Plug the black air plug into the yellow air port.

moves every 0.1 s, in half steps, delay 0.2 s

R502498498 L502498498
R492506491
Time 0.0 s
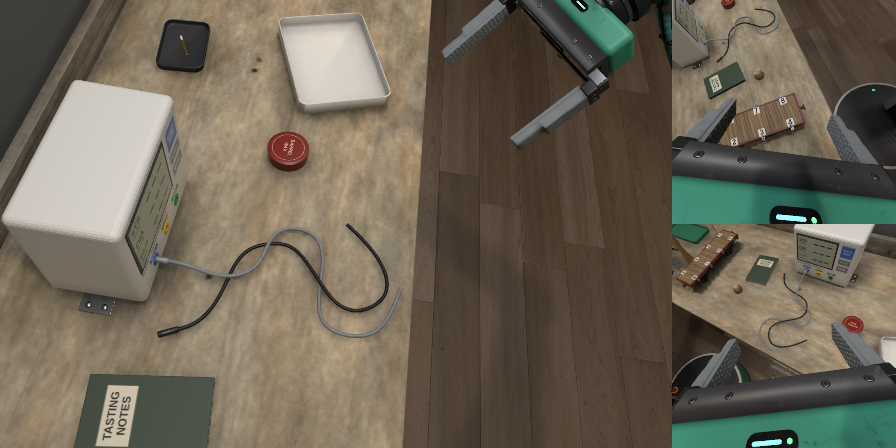C558 R543603346432564465452497588110e641633336 L497614204521567572580531448110e523628097

R477516482500502502500
R455530473498504502500
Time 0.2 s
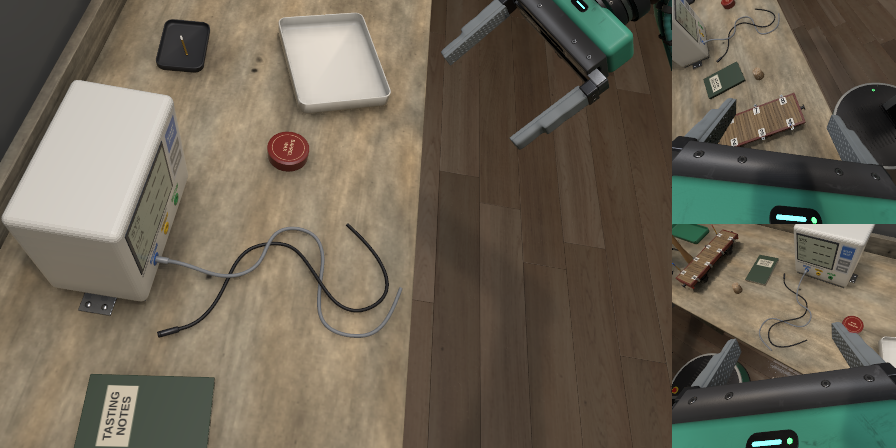C558 R543603345432565465452497588110e641633336 L497614204521567572580530448110e523628097

R437544464498504502500
R428552458497504505500
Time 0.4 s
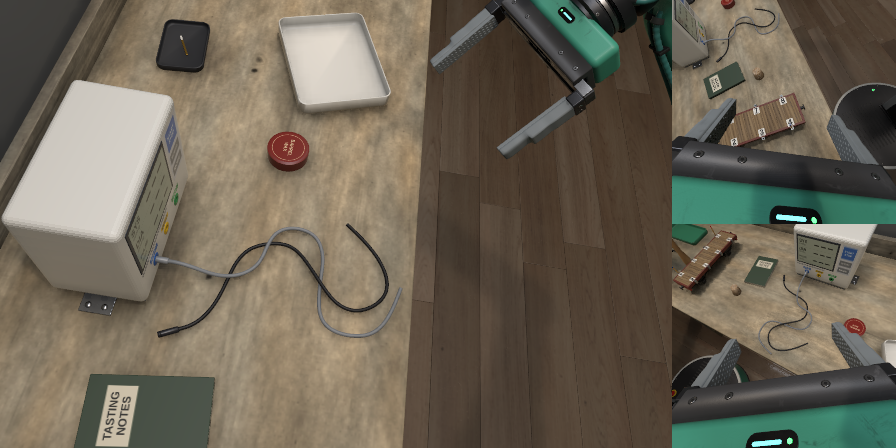C558 R538607343431564466454497589110e641634336 L497614204521567572580530448110e523628097

R425554454497506505460
R423556452497506505460
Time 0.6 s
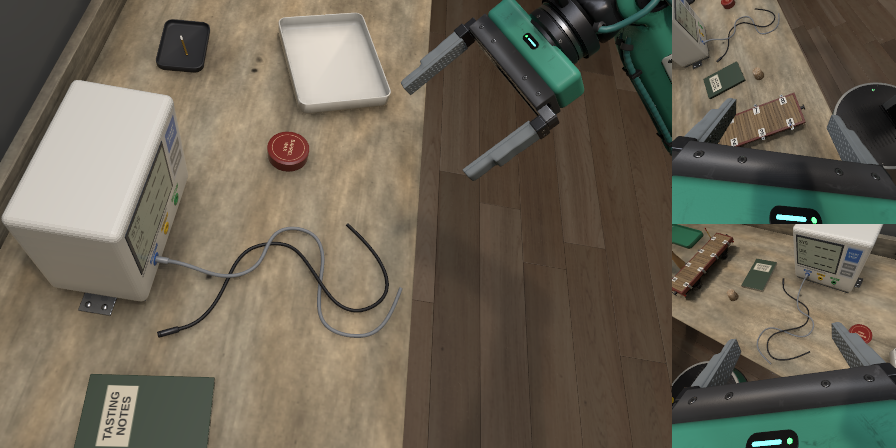C558 R529613339430563466455498589110e639635335 L497614204521567572580530448110e523628097

R423554454499506504460
R423554454499506504460
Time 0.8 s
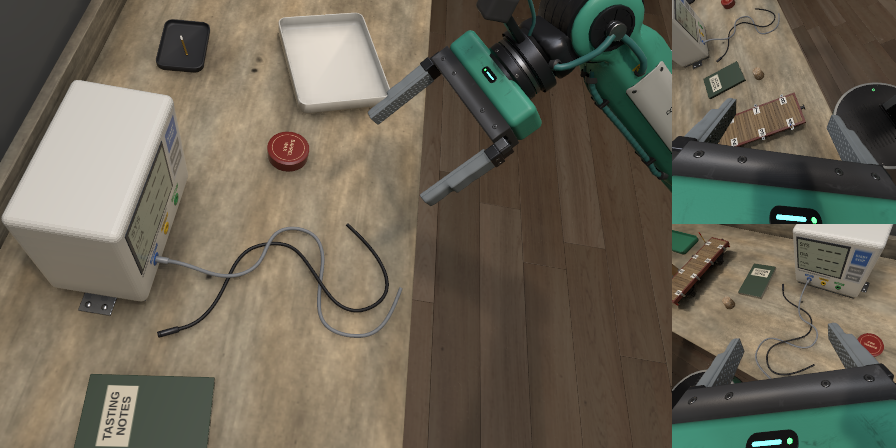C558 R521619334428561467457498590080e637636335 L497614204521567571580530448110e523628097

R423554454497506505472
R423556454497506505500
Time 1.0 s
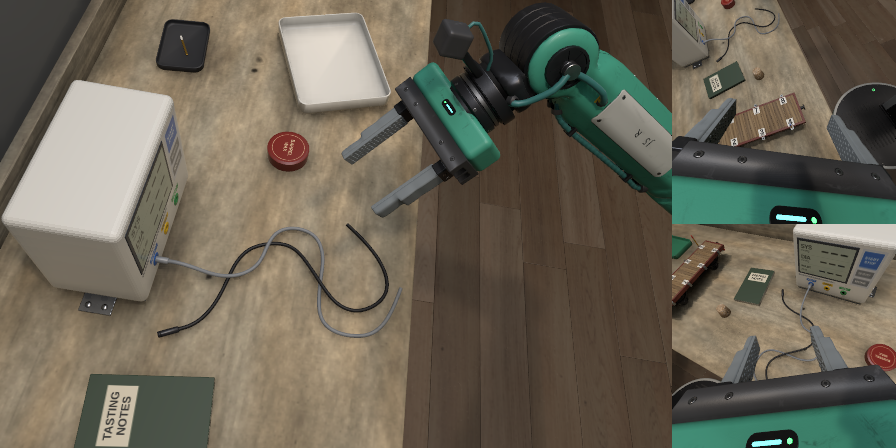C558 R512625329427560468459498591041e634637336 L497614204521567571580530448110e523628097

R423556454499504504500
R423554454499504504500
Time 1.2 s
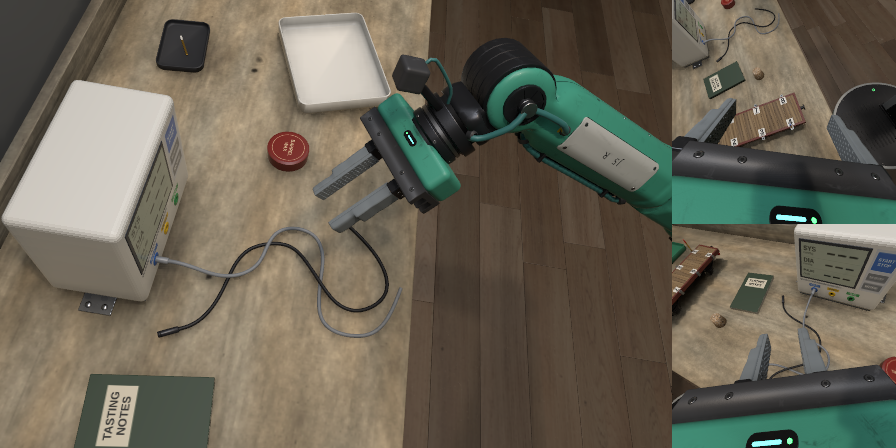C558 R503632325425559469461499592034e629638336 L497614204521567571580530448110e523628097

R423554456497506505500
R423554454497506505500
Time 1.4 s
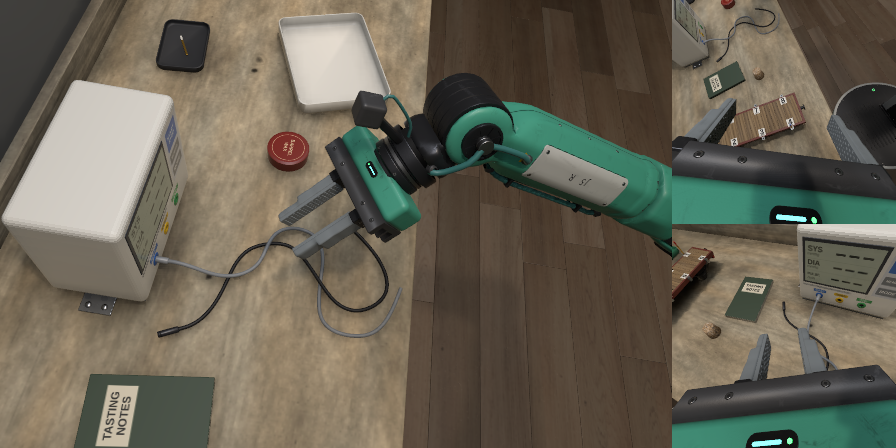C558 R497637321425558469461499592034e627638336 L497614204521567571580530448110e523628097

R423556454497506505500e433544465
R428560460e436548458
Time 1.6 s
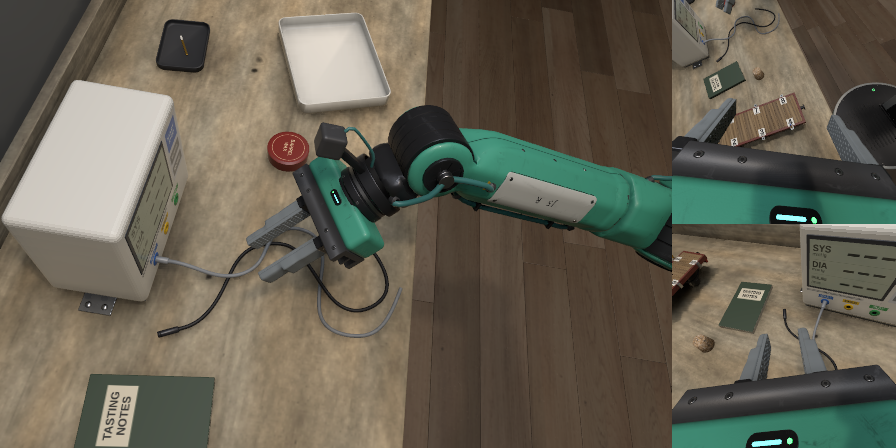C558 R486645315423556470464500593034e617642334 L497614204521567571580530448110e523628097

R435566467498504502500
R449562476
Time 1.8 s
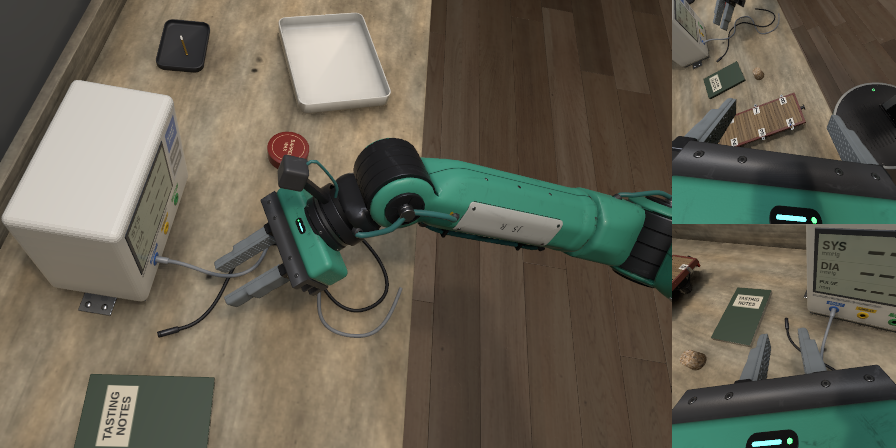C558 R478651311422555471465500594034e610648330 L497614204521567571580530448110e523628097

R465550484
R480530491
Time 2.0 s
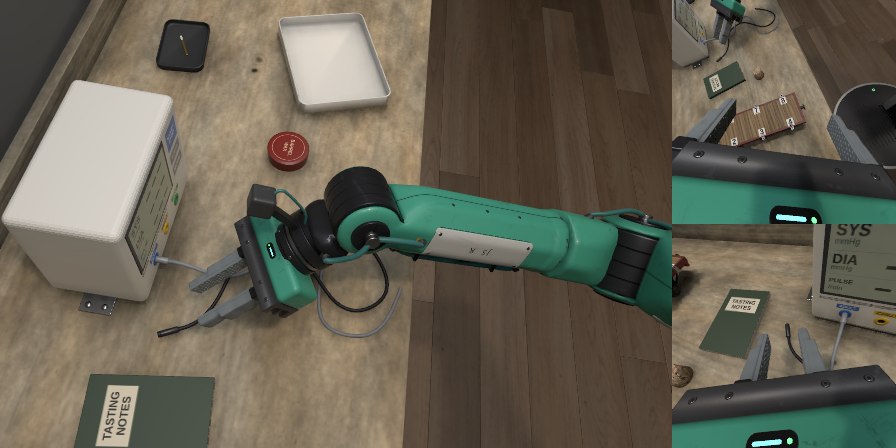C558 R472657309421555471466500594034e607650328 L497614204521567571580530448110e523628097

hold
hold
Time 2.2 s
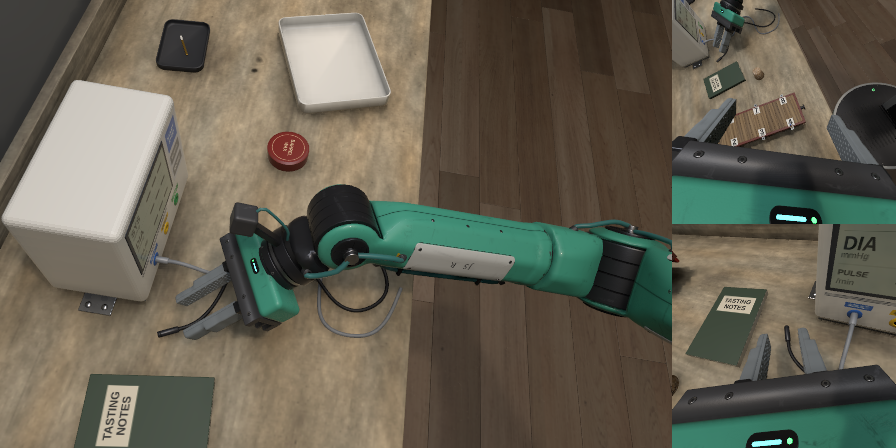C558 R469663308421555471466500594034e604653324 L497614204521567572580530448110e523628097

hold
hold
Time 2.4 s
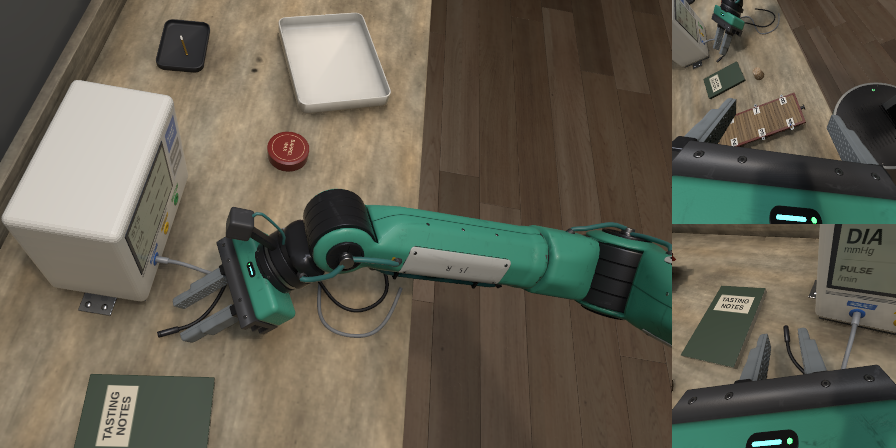C558 R469663308421555472466500594034e603653324 L497614204521567572580531448110e523628097

hold
R504496497
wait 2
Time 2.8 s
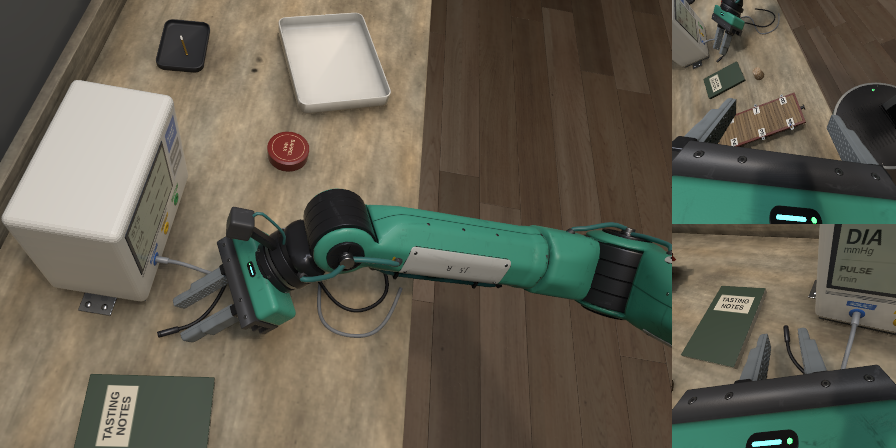C558 R469663308421555472466500594034e604653324 L497614204521567572580530448110e523628097

R502496500
R500498498
R498502498
R495506497
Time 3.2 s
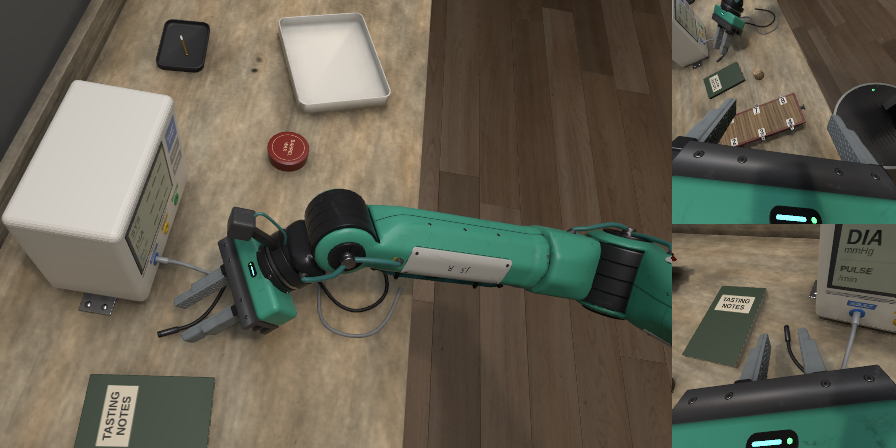C558 R469662308421555472466500594034e604653324 L497614204521567572580530448110e523628097

R495506497
R495506497
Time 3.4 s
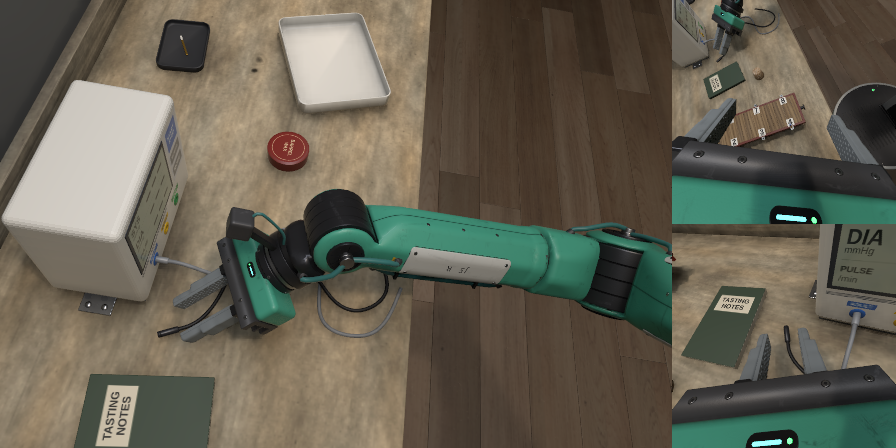C558 R468663308421555472466500594034e603653324 L497614204521567572580530448110e523628097

R496508499
R496508499
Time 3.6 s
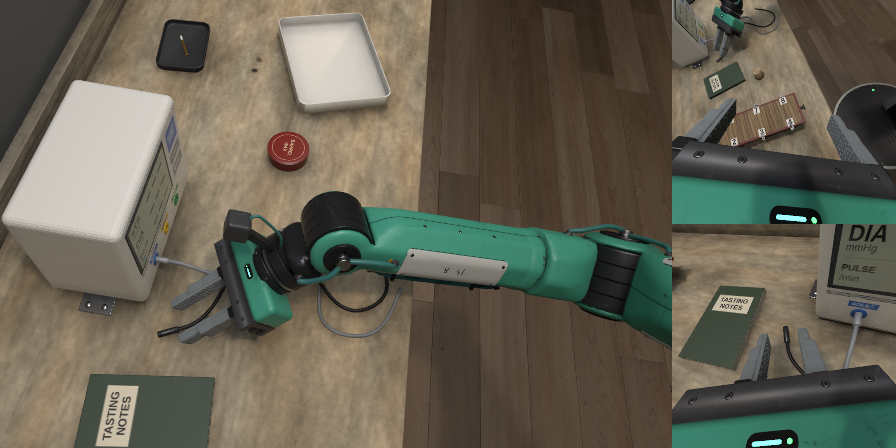C558 R467664308421554472466500594034e602653324 L497614204521567572580530448110e523628097

R497506496502502502500
R497506496
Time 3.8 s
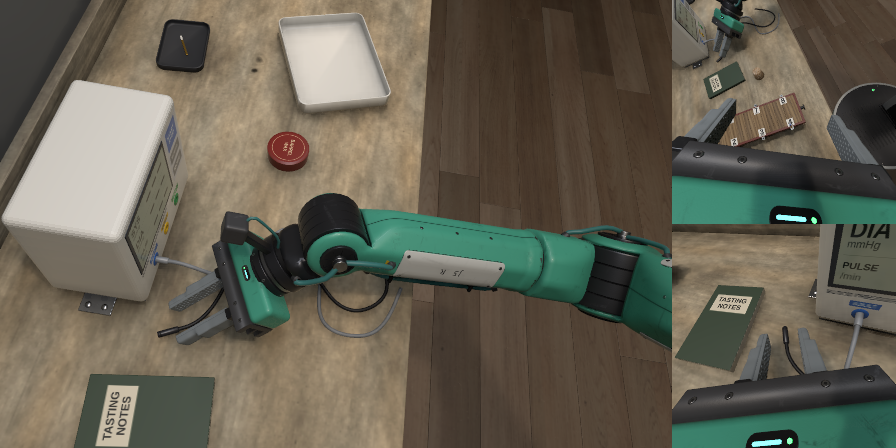C558 R467665308421555472466500594034e602654323 L497614204521567572580531448110e523628097

R497506496
R496506499
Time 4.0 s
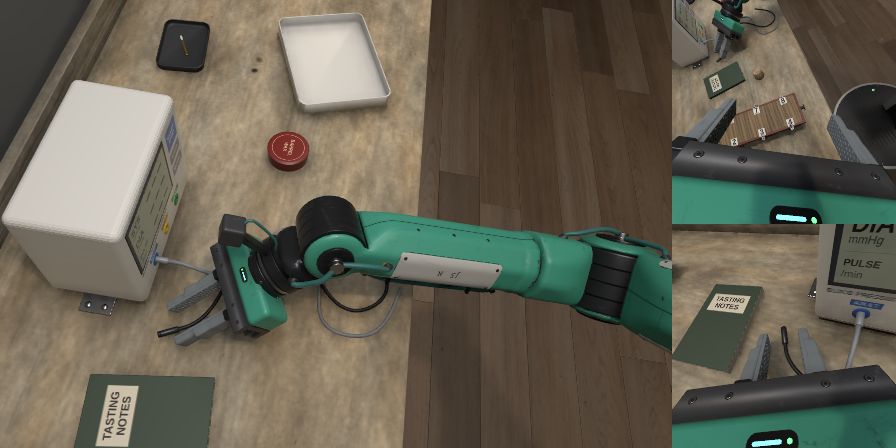C558 R466666307421554473467499594034e602654323 L497614204521567572580530448110e523628097

R495506497
R497506496
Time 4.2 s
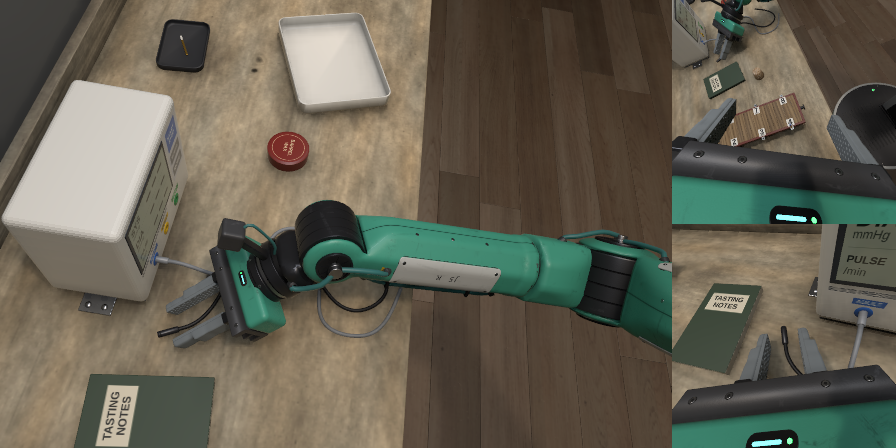C558 R466667307421554473467499594034e601654322 L497614204521567572580531448110e523628097

R497504496
R502498498
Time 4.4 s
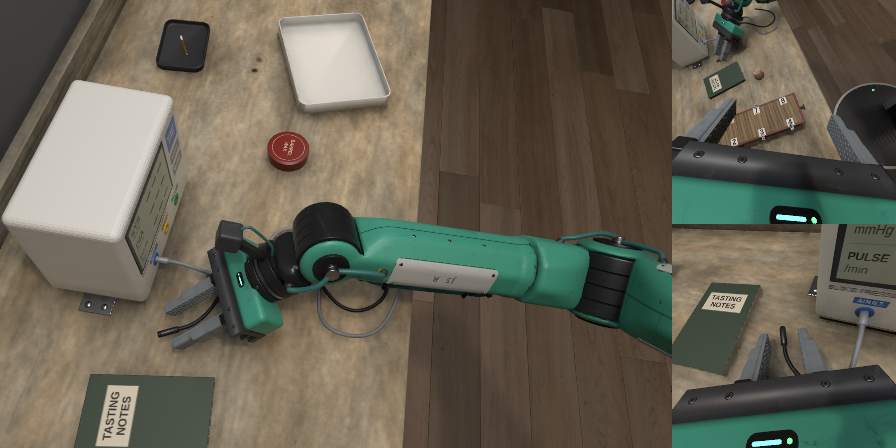C558 R465668307420554473467499594034e601655322 L497614204521567572580530448110e523628097

hold
hold
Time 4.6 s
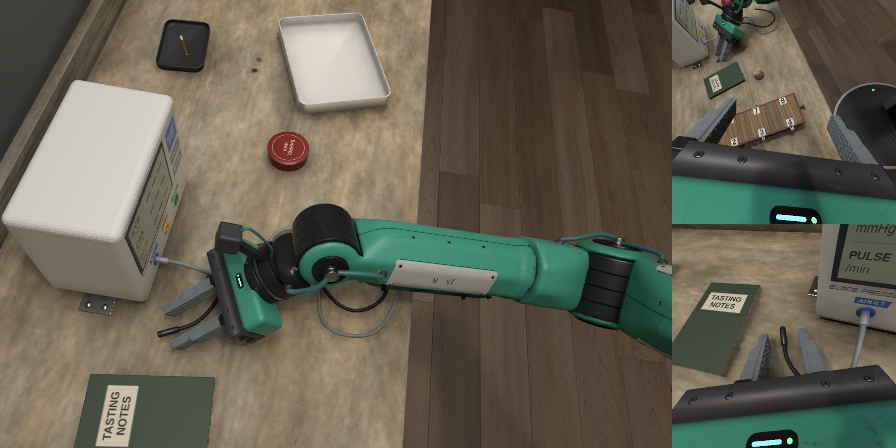C558 R465668307420554473467499594034e601655322 L497614204521567572580531448110e523628097

hold
hold
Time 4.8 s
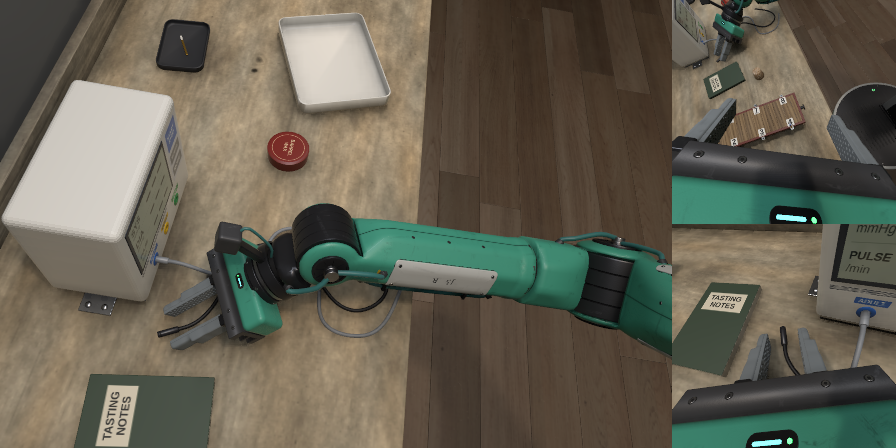C558 R465668307420554473467499594034e601655322 L497614204521567572580530448110e523628097

hold
R502498498500500500466
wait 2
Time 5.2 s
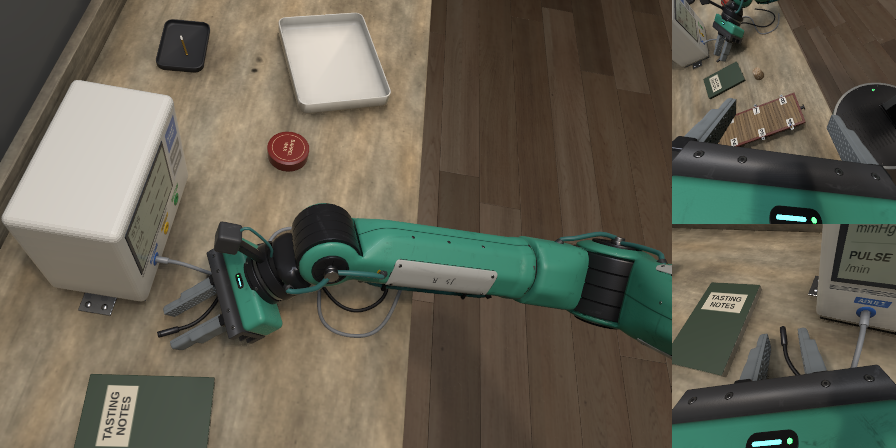C558 R465668307420554473467499594032e601655322 L497614204521567572580531448110e523628097

hold
R502496498
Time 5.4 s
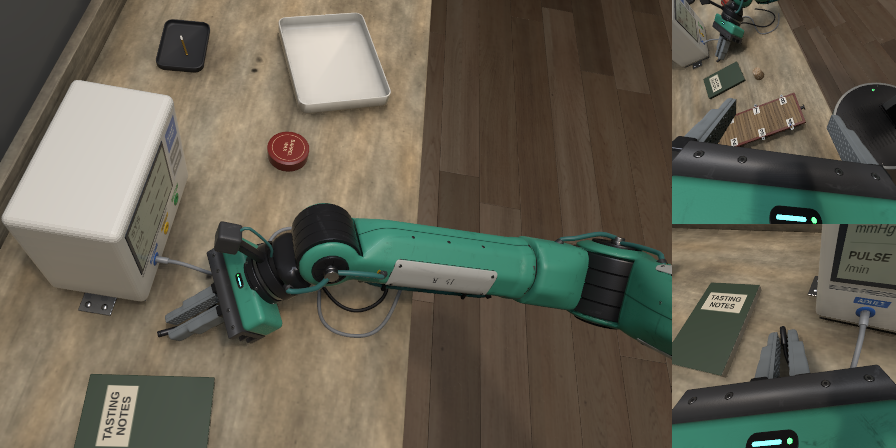C558 R465668307420554473467499594006e601655322 L497614204521567572580531448110e523628097

R502484498
R502470500
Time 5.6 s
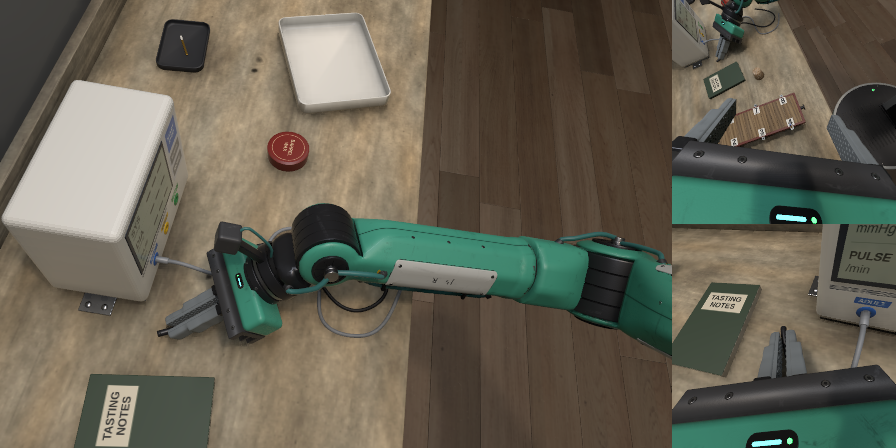C558 R465668307421554473467499594006e601655322 L497614204521567572580531448110e523628097

R503448504500502500500
R504430510500504500500
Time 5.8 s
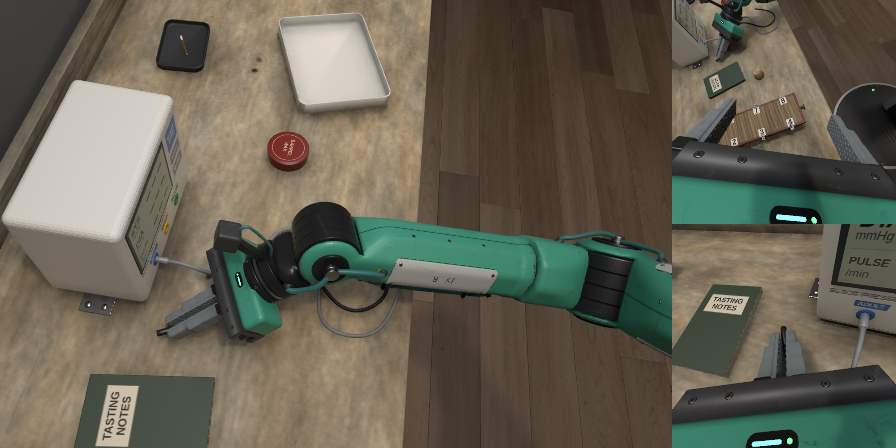C558 R465665307421554473467499594006e601654323 L497614204521567572580530448110e523628097

R511438529500514500500
R519462550500524500500
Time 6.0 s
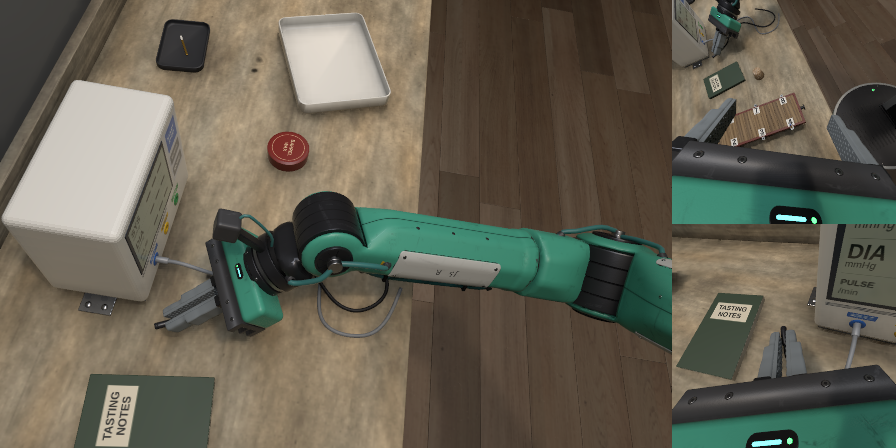C558 R465658308420554474469499595006e600652325 L497614204521567572580530448110e523628097

R523482561498530500500
R523494563500530500500
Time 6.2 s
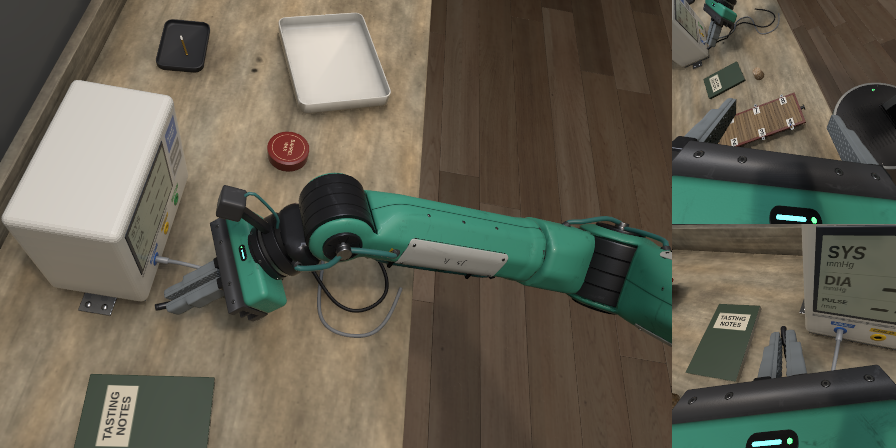C558 R467654314418554481477500597006e602651326 L497614204521567572580531448110e523628097

R523504563500532500500
R519508564500532500500e512520478
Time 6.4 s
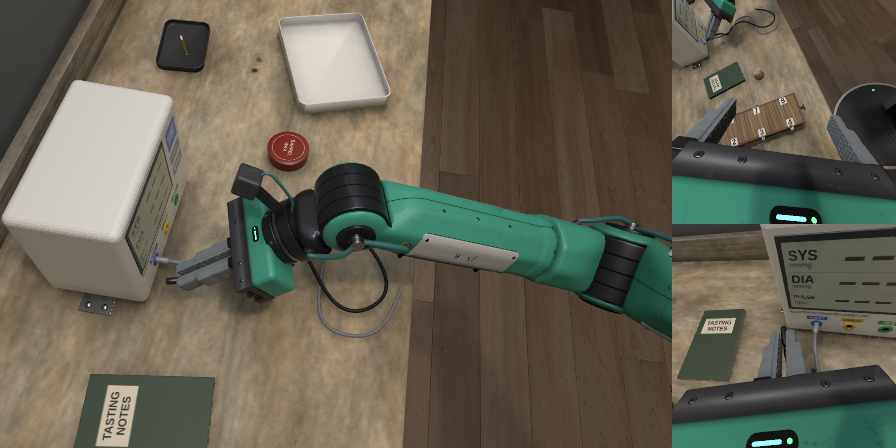C558 R470653321417554490488500599006e605652325 L497614204521567572580531448110e523628097

R511518561500530500500e502522475
R502528557502526498500e492520477
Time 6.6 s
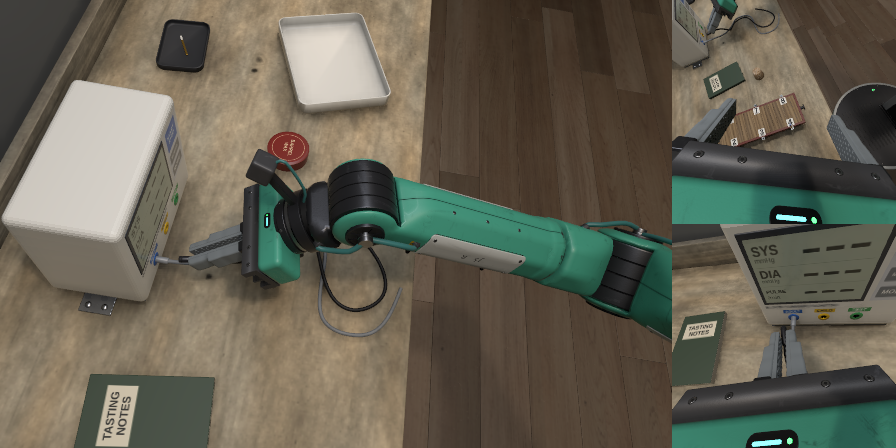C558 R472654328416554500500501600006e607654323 L497614204521567572580531448110e523628097

R486528539502516500500
R477522520500506500500
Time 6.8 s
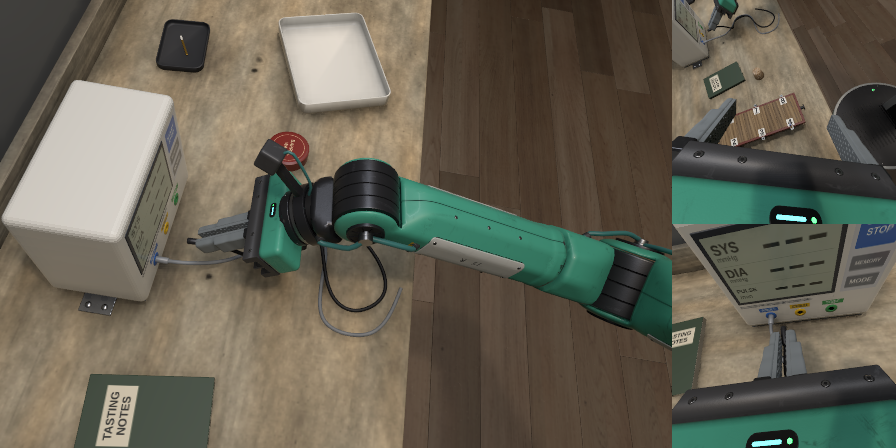C558 R472657334417555508510500599006e607656321 L497614204521567572580530448110e523628097

R483512507
hold
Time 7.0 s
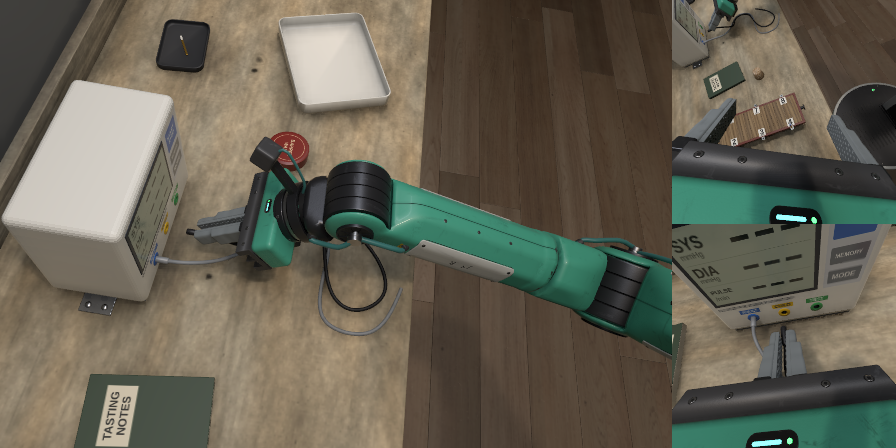C558 R469660337417555510513500599006e604657320 L497614204521567572580530448110e523628097

hold
hold
